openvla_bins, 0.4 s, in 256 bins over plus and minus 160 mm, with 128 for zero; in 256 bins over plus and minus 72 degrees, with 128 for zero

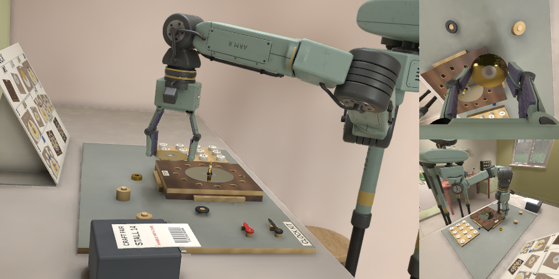R -79 23 1059, -13 97 23, -98 -16 13, 73. Base. Camera 383, 11 -97 -24

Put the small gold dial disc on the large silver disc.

180 128 174 128 128 128 142 128 128 128
